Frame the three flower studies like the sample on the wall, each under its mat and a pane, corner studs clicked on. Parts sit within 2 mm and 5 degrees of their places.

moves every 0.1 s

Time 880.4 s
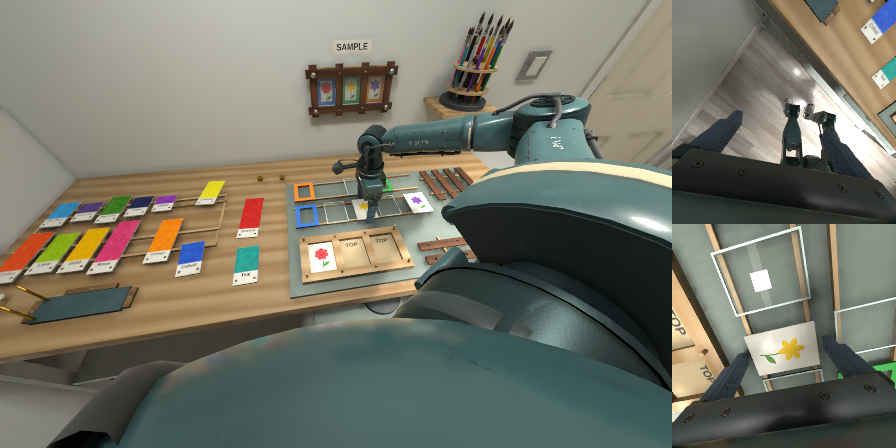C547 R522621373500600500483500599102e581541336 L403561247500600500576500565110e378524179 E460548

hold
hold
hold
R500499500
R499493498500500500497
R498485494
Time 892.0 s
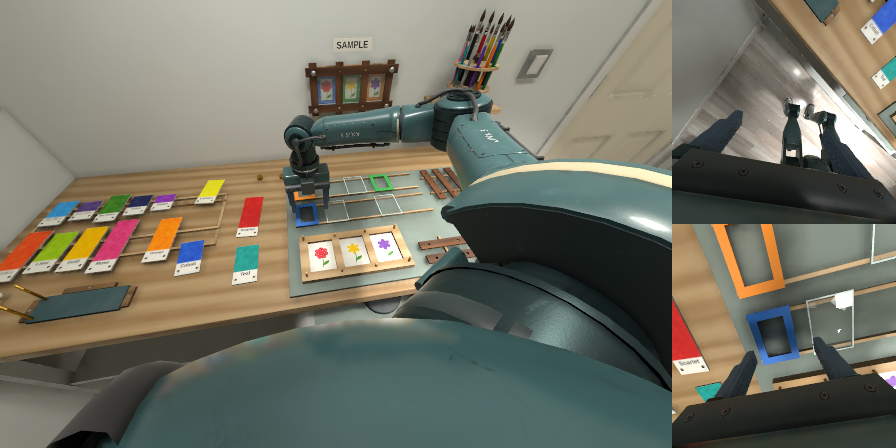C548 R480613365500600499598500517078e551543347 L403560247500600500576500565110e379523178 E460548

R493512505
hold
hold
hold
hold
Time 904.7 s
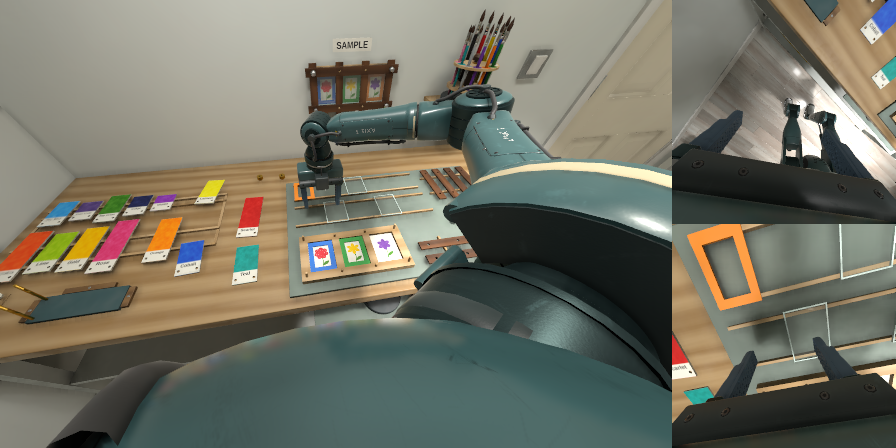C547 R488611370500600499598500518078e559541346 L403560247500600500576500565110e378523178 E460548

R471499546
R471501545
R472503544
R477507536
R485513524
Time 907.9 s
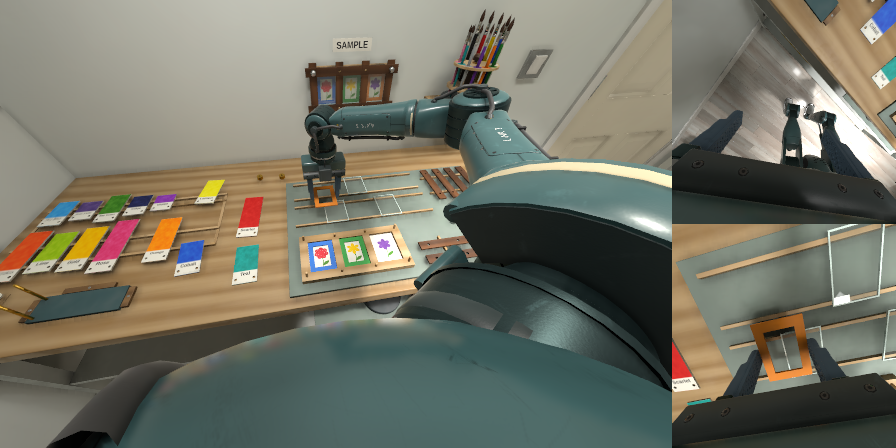C548 R493611374499600500598500518063e558541346 L403560247500600500576500565110e378523178 E460548

R540501461
R540501461
R540501461
R540501461
R540501461
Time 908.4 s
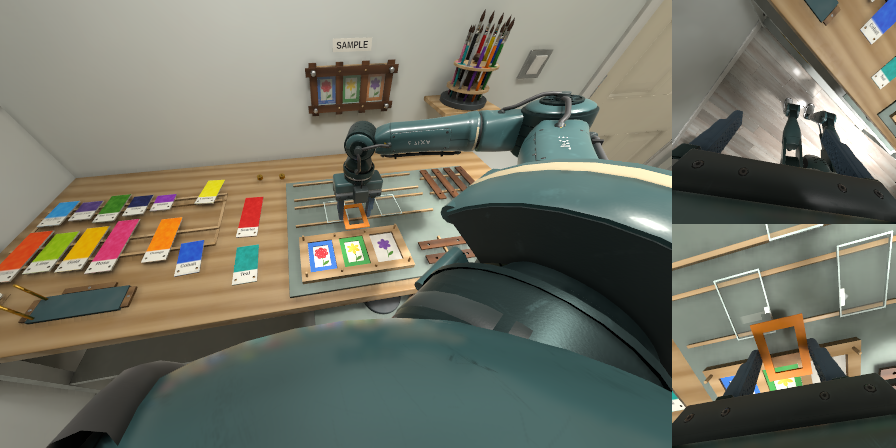C547 R514611354499600500598501518063e582540336 L403560247500600500576500565110e378523178 E460548

R539501462
R539502462
R536503465
R527508474
R516512485
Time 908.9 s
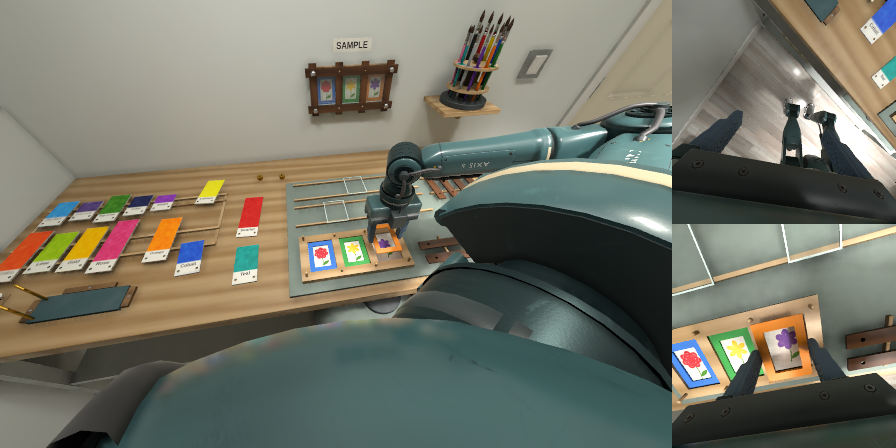C547 R531613337499600500598501517063e600538320 L403560247500600500576500565110e378523179 E460548

R507510494
R502504498
hold
hold
hold
R499505500
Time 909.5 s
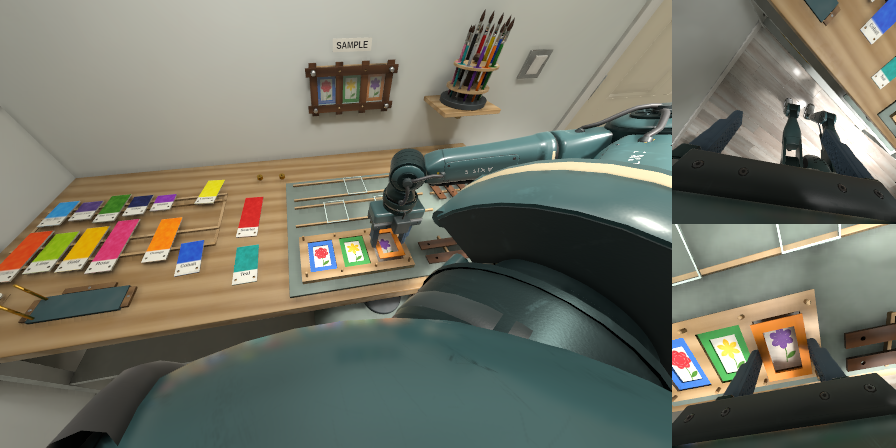C547 R532615336499600500598501518063e601538318 L403560247500600500576500565110e378523178 E460548

R499509500
R499508500
R499505500
R500502500
hold
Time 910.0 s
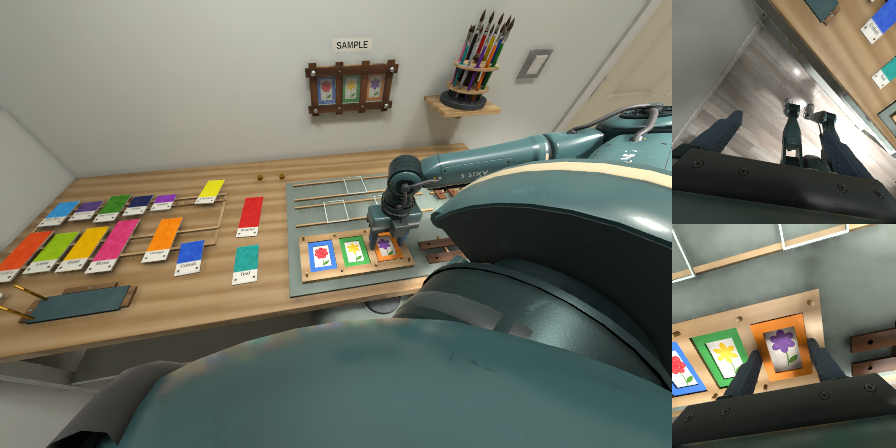C547 R532618336499600500598501518063e600538320 L403560247500600500576500565110e378523178 E460548

hold
hold
hold
R500500500500500500506
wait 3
R499496501
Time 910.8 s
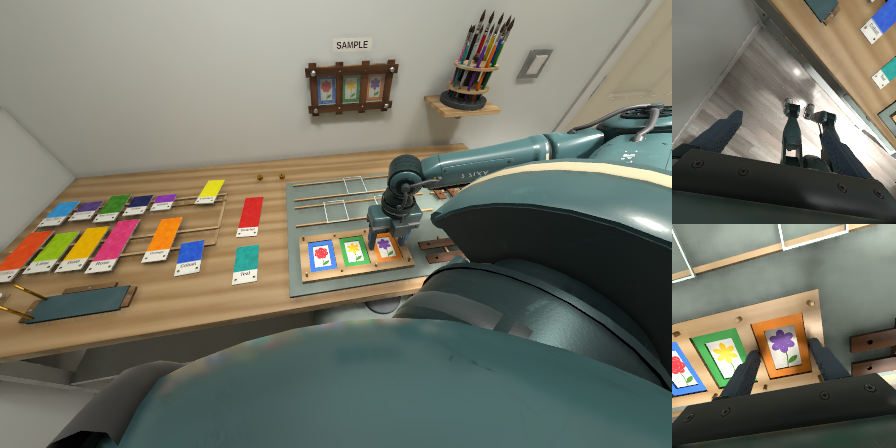C547 R532618336499600500598501518069e600538319 L403560247500600500576500565110e378523178 E460548

R496488504
R489483512
R478484522
R469490531500500500509
R464495536e465503534
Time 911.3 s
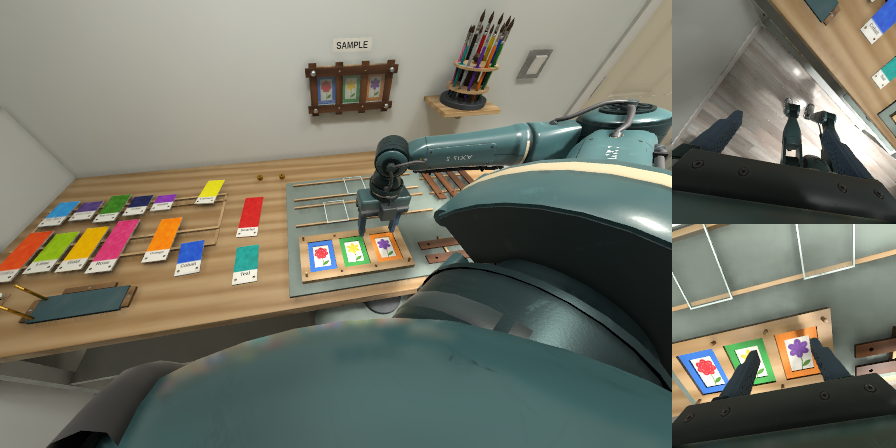C547 R524611345500600500598501518074e594539326 L403560247500600500576500565110e378523179 E460548

R462498539e461499534
R462499539e460499529
R463500538
R465502536
R472506529
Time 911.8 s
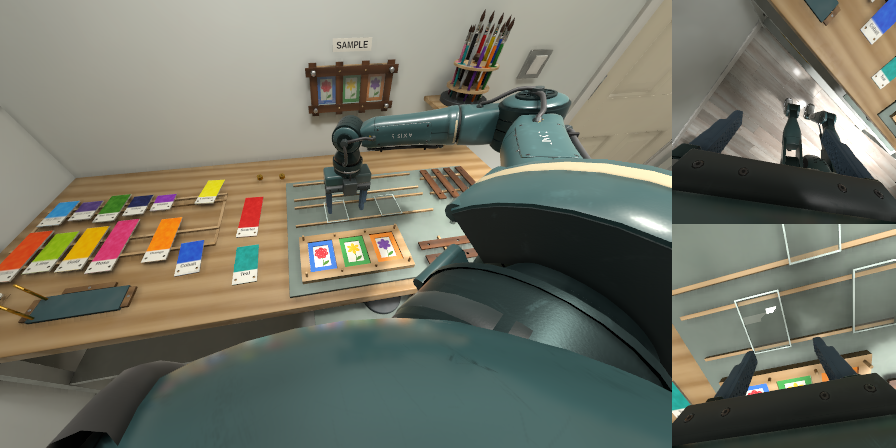C547 R505611364500600499598500518078e573540341 L403560247500600500576500565110e378523178 E460548

R481513519
R491514510
hold
R500501501
R500500500500500500500
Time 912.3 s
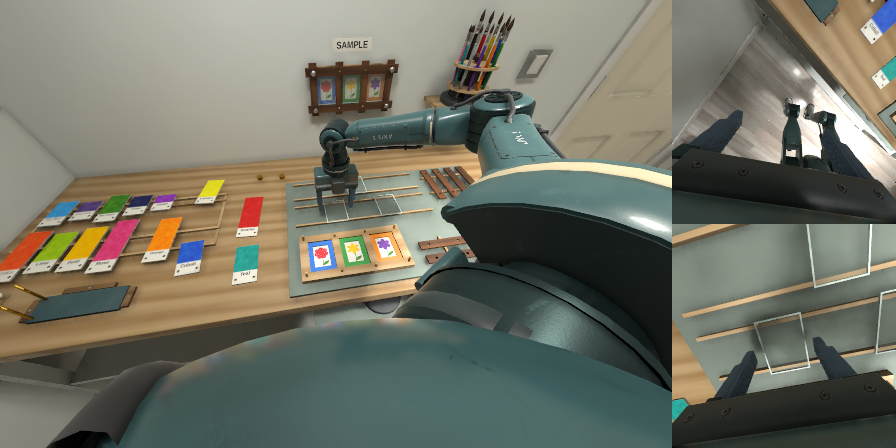C547 R499616370500600500598500518078e566541344 L403560247500600500576500565110e378523178 E460548

hold
hold
R501504499
R501508499
R501509499
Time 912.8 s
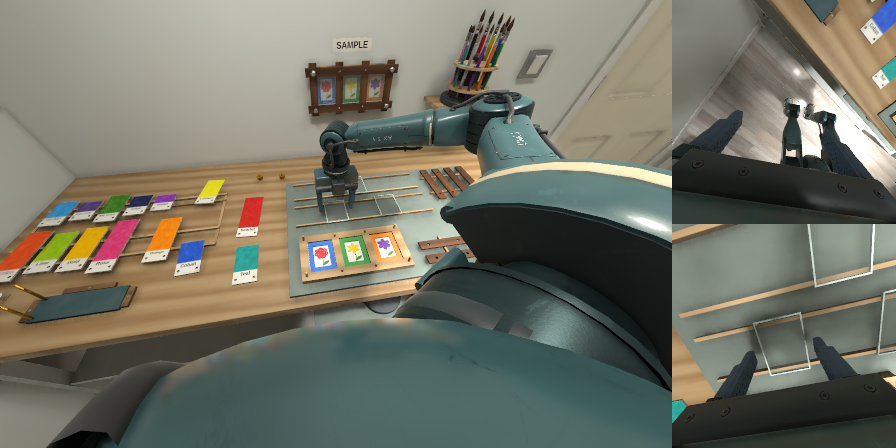C547 R500617370500600500598500518078e566542344 L403560247500600500576500565110e378523178 E460548

R500507500
R500505500
hold
R500501500
R500500500500500500483
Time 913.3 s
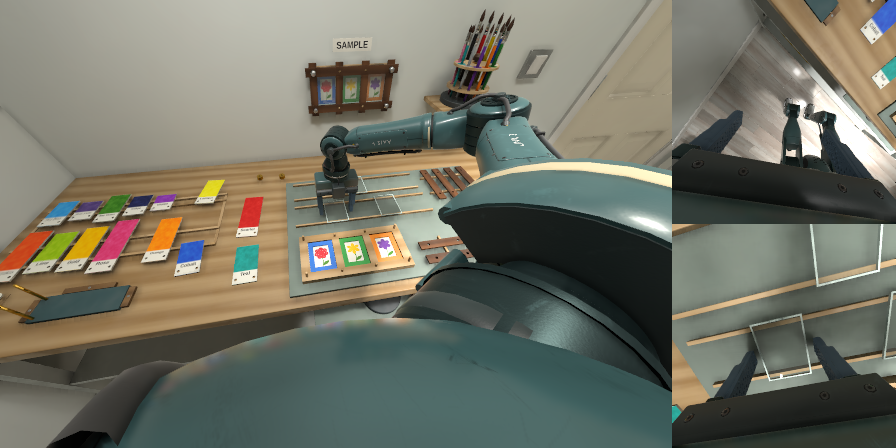C547 R500620370500600500598500518078e566543344 L403560247500600500576500565110e378523178 E460548

hold
R500500500
hold
R500499500
R499493498500500500497
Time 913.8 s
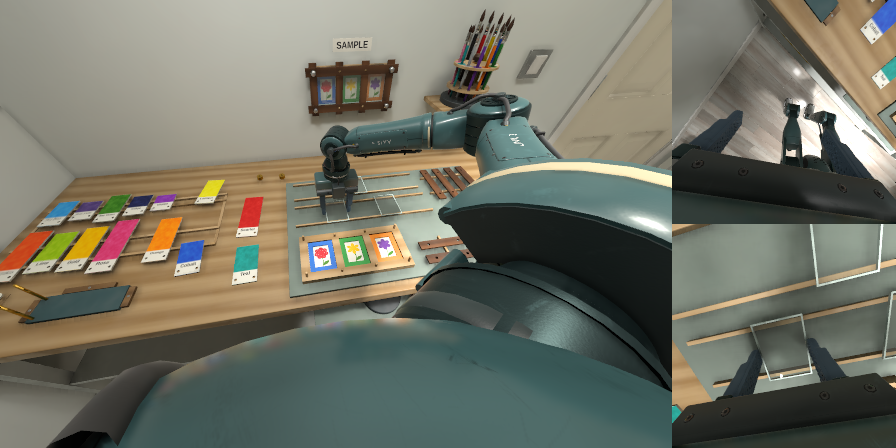C547 R500619370500600499598500518063e566543344 L403560247500600500576500565110e378523178 E460548

R498485494
R496480483
R494480470
R491487459
R489495454
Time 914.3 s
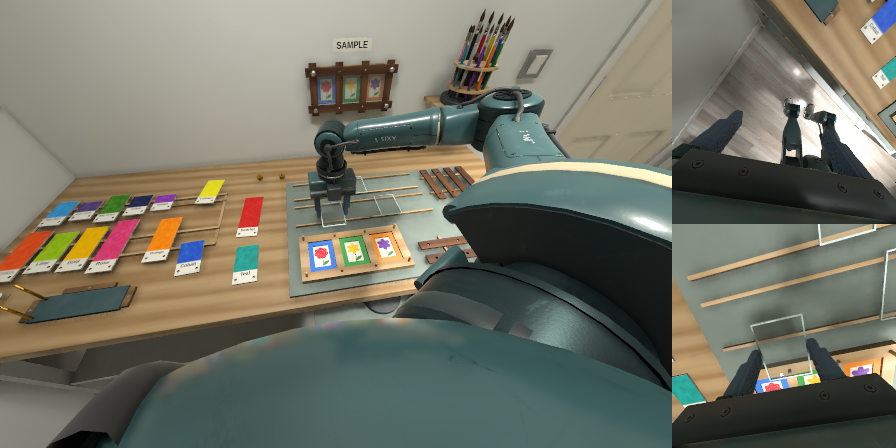C547 R496611356500600500598500518063e568541343 L403560247500600500576500565110e378523179 E460548

R489500452
R489501451e492500503
R490501453e489499504
R490503458e487499505
R493508470e488503504
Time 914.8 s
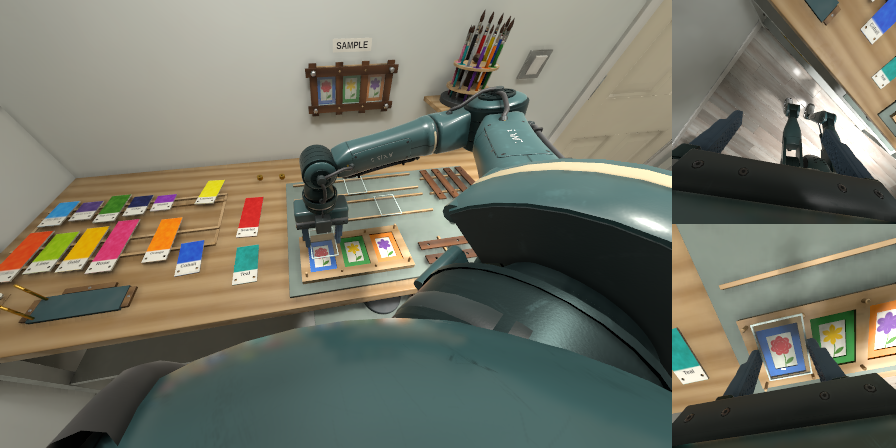C547 R491612332500600500598501518063e564541345 L403560247500600500576500565110e378523179 E460548

R496512481e490507502
R498509492e495505501
hold
hold
hold
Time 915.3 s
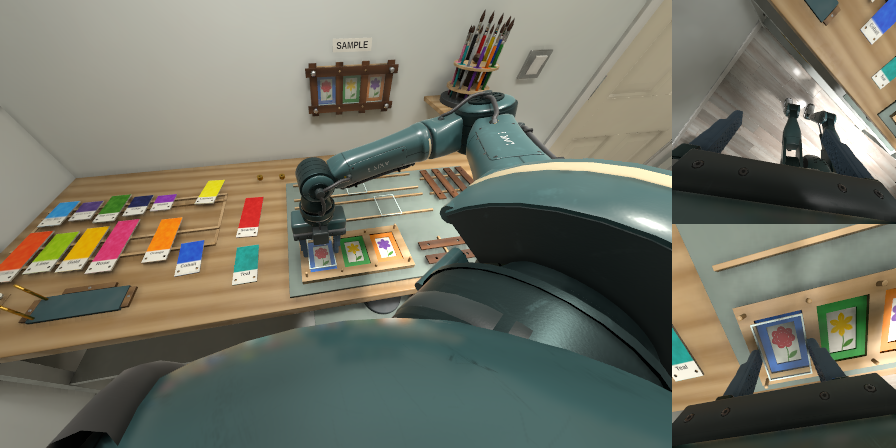C547 R491615329500600499598501518063e562542345 L403560247500600500576500565110e378523178 E460548

R501504500
R501508501
R501509501
R500505500
R500502500
